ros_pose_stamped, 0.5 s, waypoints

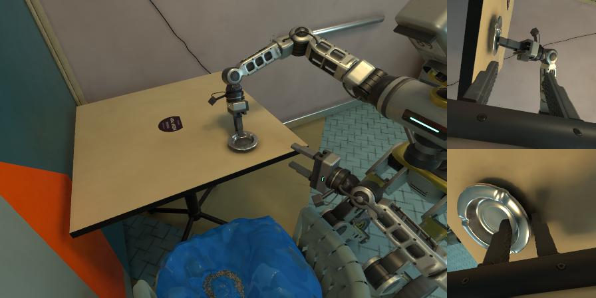R 441 -419 773, 6 34 -94, -16 -92 -34, 28. L 392 -145 838, 31 -95 0, 0 0 100, 60. Camera 776 305 1343, -26 -73 -63, -91 40 -8
right_pose: {position: {x: 0.4412, y: -0.4188, z: 0.7726}, orientation: {x: -0.981, y: 0.085, z: -0.017, w: 0.174}}
right_gripper: {position: 0.0279}
left_pose: {position: {x: 0.3918, y: -0.1445, z: 0.8376}, orientation: {x: 0.699, y: 0.110, z: 0.113, w: 0.697}}
left_gripper: {position: 0.0603}

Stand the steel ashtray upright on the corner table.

right_pose: {position: {x: 0.4388, y: -0.4351, z: 0.8341}, orientation: {x: -0.981, y: 0.086, z: -0.017, w: 0.174}}
right_gripper: {position: 0.0439}
left_pose: {position: {x: 0.3918, y: -0.1444, z: 0.8376}, orientation: {x: 0.699, y: 0.110, z: 0.113, w: 0.697}}
